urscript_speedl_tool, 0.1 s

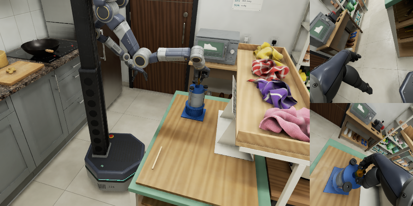R 268 608 1217, 0 100 0, 53 0 85, 25, tips 15 27 125, 24 66 125, 6 66 125, -10 40 66, -21 39 60. L -115 858 1734, 0 100 0, -97 0 -26, 96, tips 15 12 123, 21 -106 124, 4 -106 125, -13 -107 122, -28 -104 102. Base. Camera 1655, 1 53 85, 100 -2 0

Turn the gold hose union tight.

speedl(in_tool([0.000, 0.000, 0.000, 0.00, 0.01, 1.17]), a=5) # right
rq_move(193) # right
set_thumb([0.000, -0.021, 0.001]) # right
set_index([0.000, 0.000, 0.000]) # right
set_middle([-0.002, -0.014, 0.005]) # right
set_ring([0.000, 0.000, 0.000]) # right
set_little([0.000, 0.000, 0.000]) # right
speedl(in_tool([0.000, 0.000, 0.000, 0.00, 0.00, 0.00]), a=5) # left
rq_move(0) # left
set_thumb([0.000, 0.000, 0.000]) # left
set_index([0.000, 0.000, 0.000]) # left
set_middle([0.000, 0.000, 0.000]) # left
set_ring([0.000, 0.000, 0.000]) # left
set_little([0.000, 0.000, 0.000]) # left
set_base([0.000, 0.000, 0.00])
